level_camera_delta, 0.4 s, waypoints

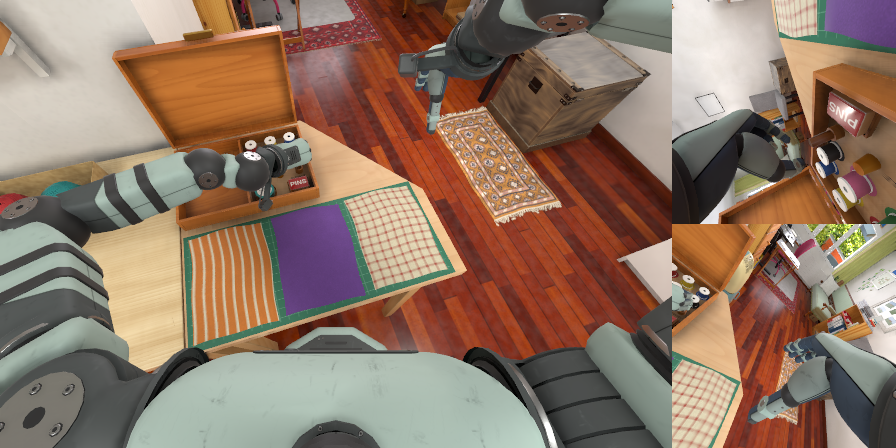R 145 296 371, 0 100 0, 0 0 100, 81, tips 13 -10 103, 18 89 104, 3 90 105, -11 90 102. L -101 511 465, -23 63 74, -95 2 -31, 17, tips 13 -19 104, 12 -60 106, 6 -36 62, -8 -34 55. Base. Head 0 62. Camera 1363, 0 89 47, 100 0 0

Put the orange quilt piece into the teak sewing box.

R500500500500500500500 L495475481482493496501t500500500i500500500m500500500r500500500 B500500500
